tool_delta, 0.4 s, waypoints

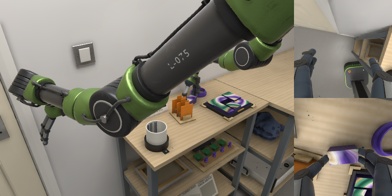R 216 594 1026, 0 100 0, 68 0 74, 67, tips 0 -42 145, 12 43 147, -12 42 146. L -314 484 626, -10 99 13, 77 -1 64, 126, tips 0 75 145, 12 -74 147, -12 -74 147. Base. Camera 633, -2 50 87, 100 3 0

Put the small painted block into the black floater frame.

R496504465495511492485t500526495i500478497m500477496 L500499500500500500500 B500501500
